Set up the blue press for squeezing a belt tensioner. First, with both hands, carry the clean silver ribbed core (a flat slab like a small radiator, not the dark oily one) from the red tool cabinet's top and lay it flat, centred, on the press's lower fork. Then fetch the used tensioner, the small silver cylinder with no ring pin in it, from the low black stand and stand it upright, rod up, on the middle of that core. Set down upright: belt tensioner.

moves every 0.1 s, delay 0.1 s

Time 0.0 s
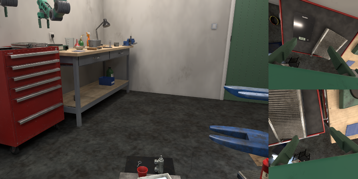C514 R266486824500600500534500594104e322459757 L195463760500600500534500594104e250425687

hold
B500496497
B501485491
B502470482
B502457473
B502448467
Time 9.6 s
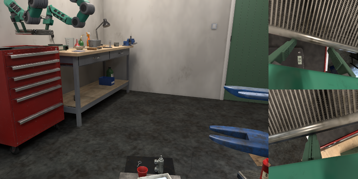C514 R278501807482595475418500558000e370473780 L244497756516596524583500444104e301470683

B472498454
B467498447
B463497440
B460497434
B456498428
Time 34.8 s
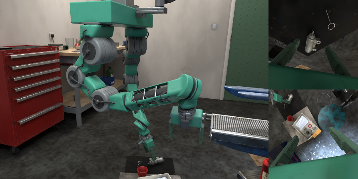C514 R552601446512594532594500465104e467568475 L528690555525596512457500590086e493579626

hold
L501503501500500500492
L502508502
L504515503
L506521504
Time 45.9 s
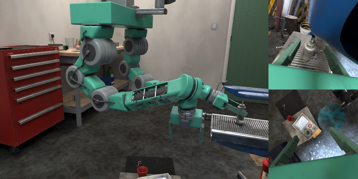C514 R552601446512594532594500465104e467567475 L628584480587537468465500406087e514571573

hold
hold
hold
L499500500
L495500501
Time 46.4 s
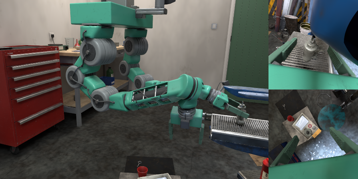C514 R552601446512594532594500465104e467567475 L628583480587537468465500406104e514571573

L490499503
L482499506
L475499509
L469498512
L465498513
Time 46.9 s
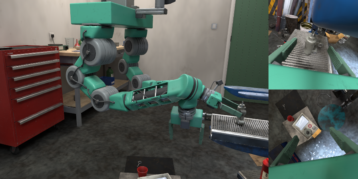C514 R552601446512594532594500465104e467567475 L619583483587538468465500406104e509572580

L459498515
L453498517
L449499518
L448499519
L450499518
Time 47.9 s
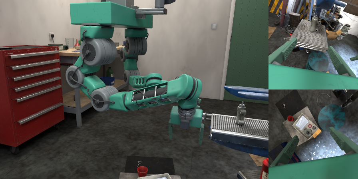C514 R551601446512594532594500465104e467567475 L579581498587537468465500406104e496570608

hold
hold
hold
hold
hold
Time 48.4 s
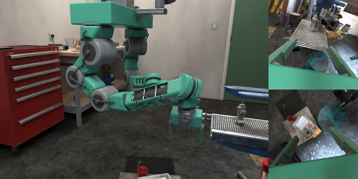C514 R552601446512594532594500465104e467567475 L579582498587537468465500406104e496570608

hold
hold
hold
hold
hold
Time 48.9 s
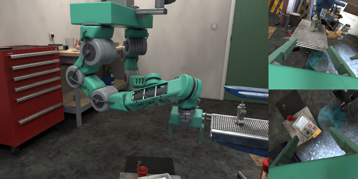C514 R552601446512594532594500465104e467567475 L579581498587537468465500406104e496570608

done
